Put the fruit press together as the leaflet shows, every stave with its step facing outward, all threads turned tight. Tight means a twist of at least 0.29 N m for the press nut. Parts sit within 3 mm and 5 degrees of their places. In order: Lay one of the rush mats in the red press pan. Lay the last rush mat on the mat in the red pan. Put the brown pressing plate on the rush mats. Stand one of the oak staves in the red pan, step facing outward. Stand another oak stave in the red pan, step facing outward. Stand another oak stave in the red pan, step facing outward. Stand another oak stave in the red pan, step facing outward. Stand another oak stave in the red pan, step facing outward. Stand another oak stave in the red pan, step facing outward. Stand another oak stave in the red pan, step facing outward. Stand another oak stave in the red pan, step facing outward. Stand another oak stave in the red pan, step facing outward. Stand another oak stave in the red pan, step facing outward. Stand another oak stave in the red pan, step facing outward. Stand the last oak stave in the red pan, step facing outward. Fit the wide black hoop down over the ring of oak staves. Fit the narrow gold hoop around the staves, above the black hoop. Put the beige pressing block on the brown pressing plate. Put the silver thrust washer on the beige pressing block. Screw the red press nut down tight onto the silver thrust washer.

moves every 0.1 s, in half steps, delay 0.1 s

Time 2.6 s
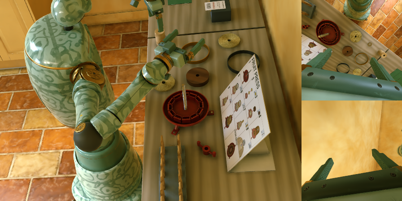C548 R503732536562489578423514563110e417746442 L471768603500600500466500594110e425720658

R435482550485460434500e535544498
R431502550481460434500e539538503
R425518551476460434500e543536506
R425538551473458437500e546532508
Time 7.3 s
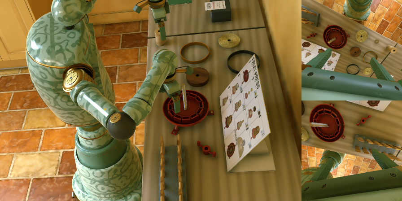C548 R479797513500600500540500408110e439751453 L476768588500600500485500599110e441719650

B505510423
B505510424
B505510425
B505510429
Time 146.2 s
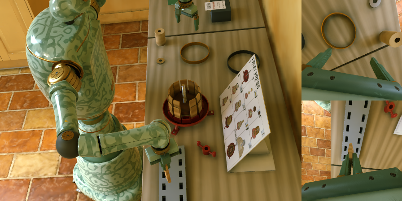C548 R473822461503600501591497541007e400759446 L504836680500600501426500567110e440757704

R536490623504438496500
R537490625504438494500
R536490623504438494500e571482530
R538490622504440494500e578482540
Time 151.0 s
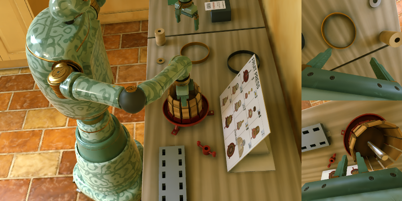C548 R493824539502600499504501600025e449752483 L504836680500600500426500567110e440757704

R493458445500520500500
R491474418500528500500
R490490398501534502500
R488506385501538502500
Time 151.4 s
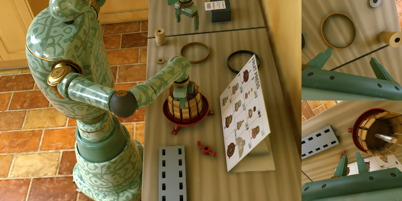C548 R492818526502600499520500598025e444749475 L504836680500600500426500567110e440757704

R489518383498542501500
R489524383498544501500
R489528383500546500500
R489532383500544500500
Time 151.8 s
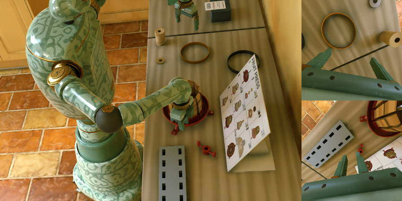C548 R491822500501600500550500586025e432752463 L504836680500600500426500567110e440757704

R489538387498540501500
R490542394497536499500
R491544409497530499500
R493544436500520500500
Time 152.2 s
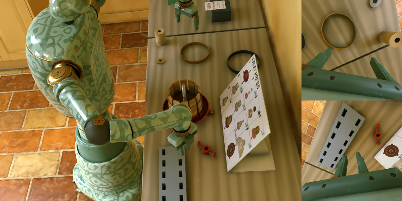C548 R489832474501600499575500566025e421759454 L504836680500600500426500567110e440757704

R496538464500512500500
R499520485
R501504497499502498500
R499498503
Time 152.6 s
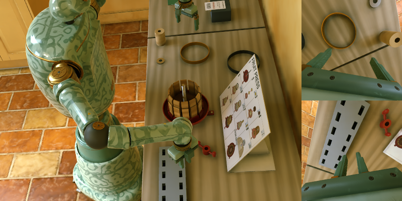C548 R489837469500600499578500562025e421761454 L504836680500600501426500567110e440757704

hold
hold
L500498500
Re502504499 Le499504503
R500496500e499506498 Le498510505
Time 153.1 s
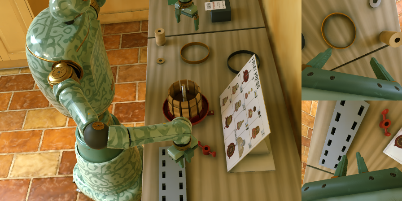C548 R489837469501600499579500562025e421761454 L504836680500600501426500567110e440757704

Re498510496 L498498501e496514506
Re497514495 Le496514506
Re495518494 Le495518507
R498498501e496520493 Le496520506
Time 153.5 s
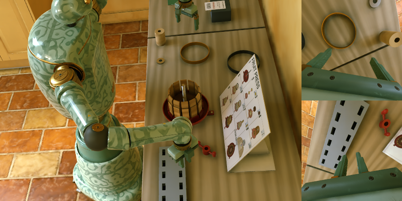C548 R489837469501600499579500562025e420763453 L504836680500600500426500567110e439759705

Re497522495 L500496500e497520508
Re496526493 Le495526509
Re496528493 Le495526509
Re496530493 L498498501e497530508
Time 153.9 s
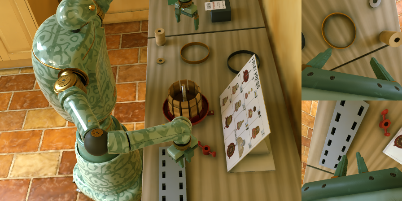C548 R489837469501600499579500562025e419770451 L504836680500600500426500567110e438766707

Re499530494 Le497530508
R498498501e499528494 Le499528507
Re500528496 Le498528505
Re500526496 Le500526504
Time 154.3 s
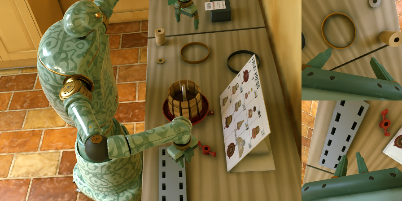C548 R489837469501600499579500562025e419775450 L504836680500600500426500567110e438771708

Re501522497 L497500499e499524503
R498500501e503522496 Le501522502
Re503528496 Le502528504
Re503532496 Le502532504
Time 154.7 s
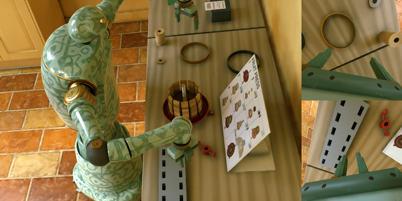C548 R489837469501600499579500562025e418780449 L504836680500600500426500567110e438776709

R500500500e503532496 Le502532504
Re504532496 L498500501e504530503
Re505526497 Le504526503
Re504516498 Le503518501
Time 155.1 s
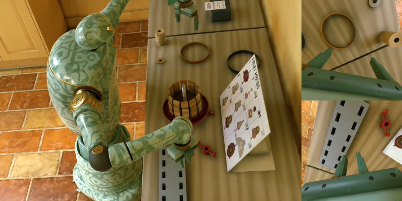C548 R489837469501600499579500562025e419787448 L504836680500600500426500567110e438783710

R498500501e504512498 Le502512499
Re504508500 L498502501
R500502500
hold
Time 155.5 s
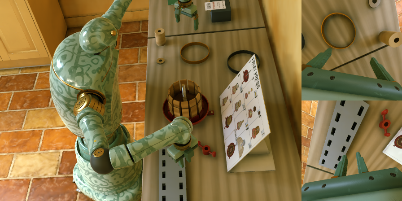C548 R489837469501600499579500562025e419790448 L504836680500600500426500567110e438786710

hold
hold
hold
L500500500
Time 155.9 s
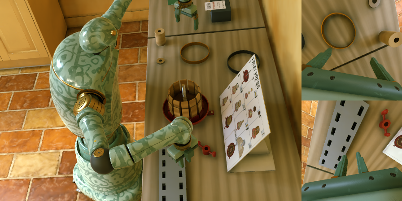C548 R489837469501600499579500562025e419790448 L504836680500600500426500567110e438786710

L504494496500492500500
L513486487500474500500
L526484476500452500460
L540492464500430500460
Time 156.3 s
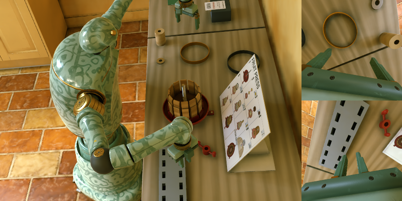C548 R489837469501600499579500562025e420790448 L506834679500600500418500557105e442784708

L549502458500414500460
L549512456500404500460
L549516456499398498500
L547518459499396498500
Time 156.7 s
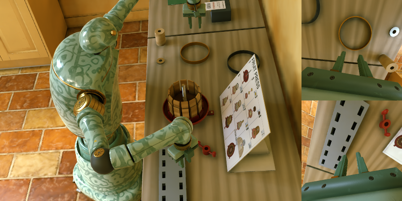C548 R489837469501600499579500562025e420790448 L515835671499600501400499504030e451783702

L544518463499396498500
L544518463500396500500
L542520464500398500500
L540520464501396497500
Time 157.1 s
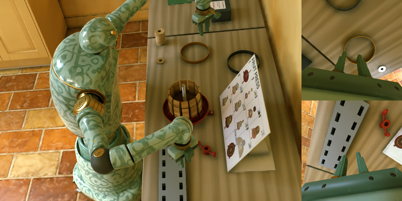C548 R489837469501600499579500562025e420790448 L526839663499600500426500433030e461786693

L540520464501396497500
L542522464499396498500
L542524464500398500500
L541524462500398500500
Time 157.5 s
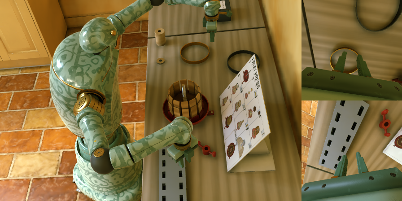C548 R489837469501600499579500562025e420790448 L535844655500600501495501400030e469790684

L543526461501398497500
L545532460501398497500
L543538461500402500500
L540546467500412500500
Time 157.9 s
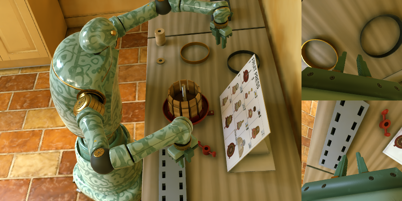C548 R489837469501600499579500562025e420790448 L546851646500600501573501431030e479797666

L529548477501434497500
R498498501 L514546488501462497500
L505534497499484498500
L500516500
